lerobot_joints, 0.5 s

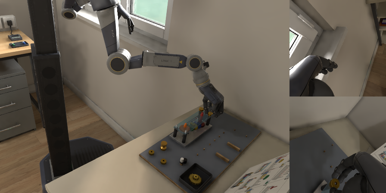R joints 43 22 -15 70 -12 -59 30, 487 -504 89, -1 0 -100, 58 -81 -1, 15, tips 14 33 124, 23 63 125, 6 62 124, -10 40 62, -21 40 56. L joints -91 -39 77 137 34 -93 19, 314 178 253, -16 6 -98, -93 34 17, 96, tips 15 12 123, 21 -106 124, 4 -106 125, -13 -107 122, -28 -104 102. Torso joints 733. Base. Camera -163 -1142 671, 39 76 -53, 91 -41 8
{"right_j1.pos": 43.0, "right_j2.pos": 22.1, "right_j3.pos": -14.9, "right_j4.pos": 70.3, "right_j5.pos": -11.9, "right_j6.pos": -59.1, "right_j7.pos": 30.0, "right_grip.pos": 15, "right_thumb_x.pos": 14.4, "right_thumb_y.pos": 32.5, "right_thumb_z.pos": 123.8, "right_index_x.pos": 23.2, "right_index_y.pos": 62.7, "right_index_z.pos": 124.8, "right_middle_x.pos": 5.8, "right_middle_y.pos": 62.0, "right_middle_z.pos": 124.3, "right_ring_x.pos": -10.0, "right_ring_y.pos": 40.3, "right_ring_z.pos": 62.3, "right_little_x.pos": -20.9, "right_little_y.pos": 39.5, "right_little_z.pos": 56.1, "left_j1.pos": -91.5, "left_j2.pos": -38.7, "left_j3.pos": 77.1, "left_j4.pos": 136.8, "left_j5.pos": 33.9, "left_j6.pos": -92.9, "left_j7.pos": 19.4, "left_grip.pos": 100, "left_thumb_x.pos": 15.0, "left_thumb_y.pos": 12.1, "left_thumb_z.pos": 123.1, "left_index_x.pos": 21.1, "left_index_y.pos": -105.7, "left_index_z.pos": 124.2, "left_middle_x.pos": 4.0, "left_middle_y.pos": -106.2, "left_middle_z.pos": 125.3, "left_ring_x.pos": -12.5, "left_ring_y.pos": -106.9, "left_ring_z.pos": 121.6, "left_little_x.pos": -28.1, "left_little_y.pos": -104.4, "left_little_z.pos": 102.2, "t1.pos": 733.0, "forward.pos": 0.0, "left.pos": 0.0, "turn_left.pos": 0.0}

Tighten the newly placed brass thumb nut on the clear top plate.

{"right_j1.pos": 24.3, "right_j2.pos": 39.4, "right_j3.pos": -3.1, "right_j4.pos": 44.9, "right_j5.pos": -34.6, "right_j6.pos": -86.7, "right_j7.pos": 95.4, "right_grip.pos": 1, "right_thumb_x.pos": 16.8, "right_thumb_y.pos": 45.4, "right_thumb_z.pos": 119.9, "right_index_x.pos": 22.5, "right_index_y.pos": 58.0, "right_index_z.pos": 122.7, "right_middle_x.pos": 6.3, "right_middle_y.pos": 57.8, "right_middle_z.pos": 122.4, "right_ring_x.pos": -10.0, "right_ring_y.pos": 40.4, "right_ring_z.pos": 58.4, "right_little_x.pos": -21.1, "right_little_y.pos": 40.2, "right_little_z.pos": 52.9, "left_j1.pos": -91.3, "left_j2.pos": -38.7, "left_j3.pos": 76.9, "left_j4.pos": 136.8, "left_j5.pos": 33.8, "left_j6.pos": -92.8, "left_j7.pos": 19.5, "left_grip.pos": 100, "left_thumb_x.pos": 15.0, "left_thumb_y.pos": 12.1, "left_thumb_z.pos": 123.1, "left_index_x.pos": 21.1, "left_index_y.pos": -105.7, "left_index_z.pos": 124.2, "left_middle_x.pos": 4.0, "left_middle_y.pos": -106.2, "left_middle_z.pos": 125.3, "left_ring_x.pos": -12.5, "left_ring_y.pos": -106.9, "left_ring_z.pos": 121.6, "left_little_x.pos": -28.1, "left_little_y.pos": -104.4, "left_little_z.pos": 102.2, "t1.pos": 733.3, "forward.pos": 0.0, "left.pos": -0.1, "turn_left.pos": 0.0}
